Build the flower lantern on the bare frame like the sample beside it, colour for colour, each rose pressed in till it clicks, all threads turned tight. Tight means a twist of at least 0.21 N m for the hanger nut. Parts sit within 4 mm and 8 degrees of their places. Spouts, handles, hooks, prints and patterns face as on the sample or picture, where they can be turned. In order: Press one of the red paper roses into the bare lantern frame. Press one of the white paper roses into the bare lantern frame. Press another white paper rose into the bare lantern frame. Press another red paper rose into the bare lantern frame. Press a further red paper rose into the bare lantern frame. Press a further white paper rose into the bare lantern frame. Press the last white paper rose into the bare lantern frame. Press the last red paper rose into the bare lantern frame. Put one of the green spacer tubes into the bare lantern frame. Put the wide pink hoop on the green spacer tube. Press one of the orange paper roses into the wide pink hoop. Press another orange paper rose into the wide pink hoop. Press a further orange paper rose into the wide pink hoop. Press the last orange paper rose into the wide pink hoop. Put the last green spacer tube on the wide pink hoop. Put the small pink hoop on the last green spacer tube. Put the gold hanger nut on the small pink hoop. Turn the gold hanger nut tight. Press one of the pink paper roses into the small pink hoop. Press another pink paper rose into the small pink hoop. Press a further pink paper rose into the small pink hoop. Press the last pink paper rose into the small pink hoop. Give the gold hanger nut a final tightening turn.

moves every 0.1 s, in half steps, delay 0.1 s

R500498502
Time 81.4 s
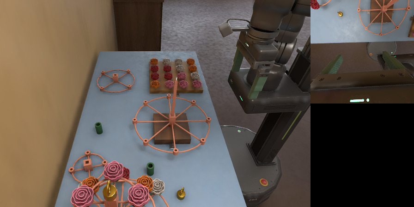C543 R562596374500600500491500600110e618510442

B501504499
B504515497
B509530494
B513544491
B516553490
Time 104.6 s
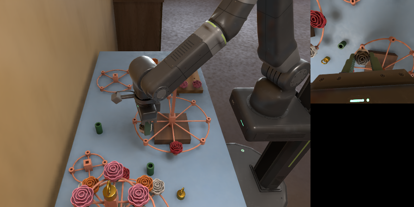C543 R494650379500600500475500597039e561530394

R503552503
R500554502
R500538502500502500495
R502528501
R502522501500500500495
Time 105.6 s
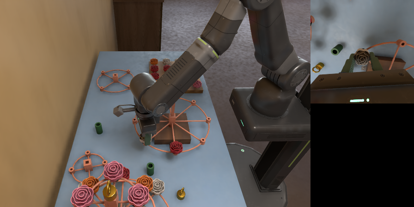C543 R494664379500600500475500597040e554536390

R500532502500500500500
R502534501
R502534501500500500490
hold
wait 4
R500518502
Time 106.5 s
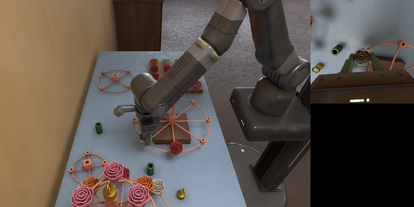C543 R494665379499600500475500597042e554537390

R500504502500500500510
R500500502
R502500501500500500500
hold
hold
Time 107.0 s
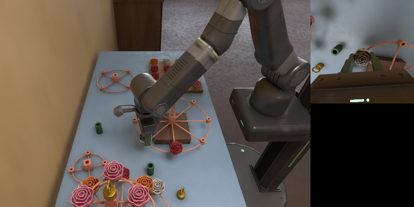C543 R494665379500600500475500597048e554536390

hold
R500494502
R500472502
R500454508
R489462540
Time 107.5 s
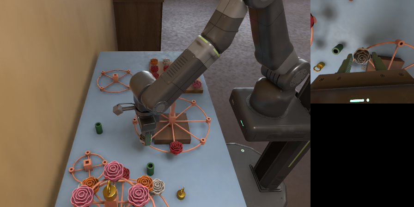C543 R494661379500600500475500597052e555535391

R476482573
R467496596
R469502602
R473504603
R477502604
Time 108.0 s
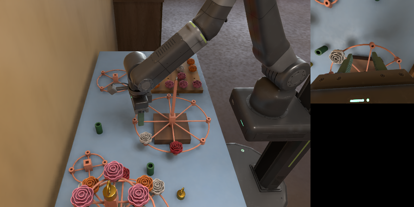C543 R487658400500600500475500597052e553534401

R486502606
R494504606
R504504606
R515502605
R528502602
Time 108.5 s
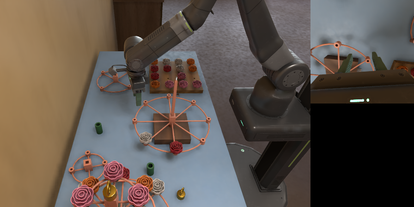C543 R484659428500600500475500597052e549535416

R538504600
R547504596
R555504592
R560502587
R563502586
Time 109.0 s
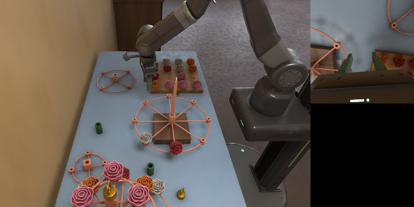C543 R495660455500600500475500597052e552532430

R565502585
R567504585
R567504583
R565502583
R565502583
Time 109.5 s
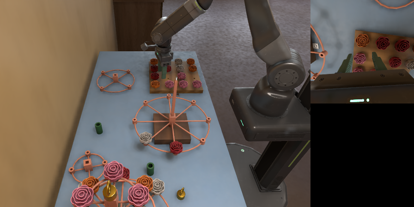C543 R513661478500600500475500597052e558530443

R567504583
R567506583
R565508583
R562514582
R559520574
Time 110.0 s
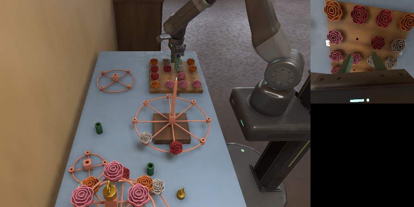C543 R530663501499600500475500597052e564530457

R543526553
R528528530
R513518513
hold
hold
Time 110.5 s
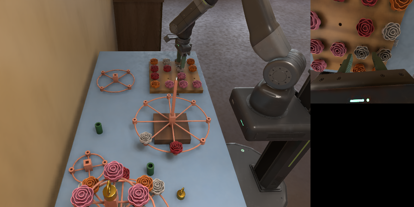C543 R538669511500600500475500597052e566534467

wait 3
R499500496
hold
hold
R501498498
hold
R501500498500500500497
R503514497
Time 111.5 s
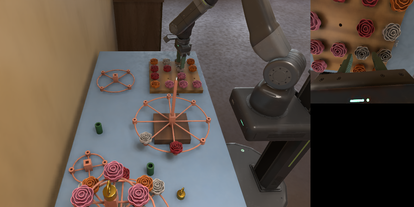C543 R537669511500600500475500597052e565534467

R503530497500498500500
R503532497
R501526498500500500497
R501516498
R501508498500500500497
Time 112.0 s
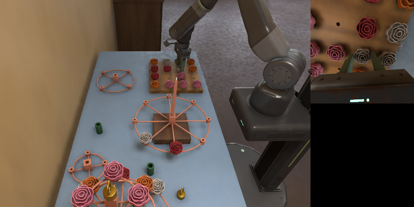C543 R538676511500600500475500597046e562538470

hold
R501500498500500500497
hold
hold
R502500500500500500497
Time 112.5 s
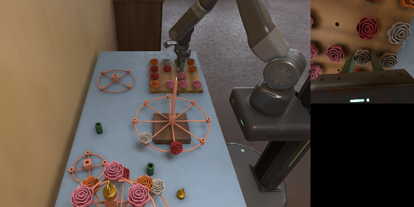C543 R538677511500600500475500597041e562538470

hold
hold
hold
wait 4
R501472498
R501444494
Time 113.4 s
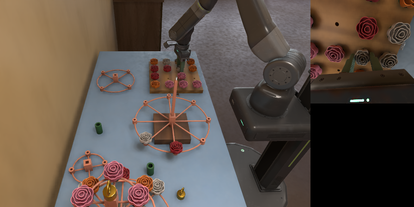C543 R538677511500600500475501597039e562538470

R503426470
R507428443
R507444416
R507464398
R509476389500500500500
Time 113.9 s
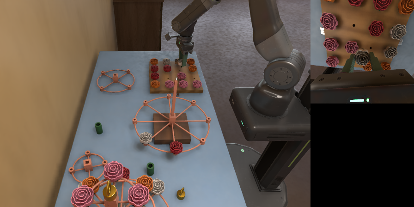C543 R539661500500600500475500597039e570526458

R509480389
R509484389
R508486387
R508486387
R508486387
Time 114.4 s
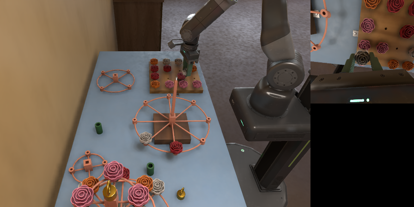C543 R541656470500600500475500597039e576518439

R508486387
R509486389
R509484389
R508486387
R506486388
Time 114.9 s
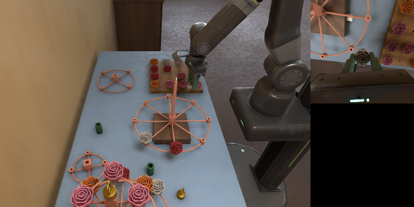C543 R543652441500600501475499597039e585513423

R506486388
R506486388
R506486388
R506486388
R506490388
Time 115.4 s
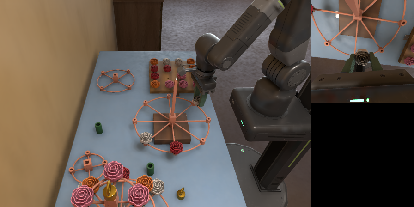C543 R545649411500600501475499597039e593511412

R507494389
R506500396
R503510417
R501516444
R500512473
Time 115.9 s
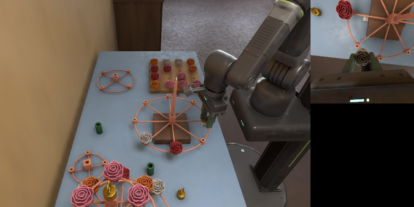C543 R547648384500600501475499597039e595512401

hold
R500500500
hold
hold
hold
R501500504
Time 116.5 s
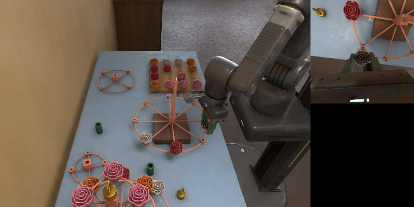C543 R547650380500600500475500597039e593513399

hold
hold
hold
R499526502
R499552502500500502500
R499554502
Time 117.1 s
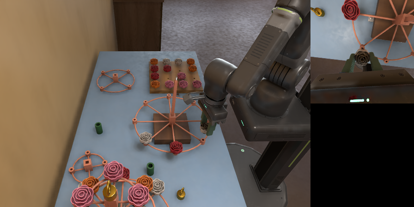C543 R547654381500600500475500597039e592514397

R500540502500500500495
R500528502
R500522500500500500493
R500516502
R500510502
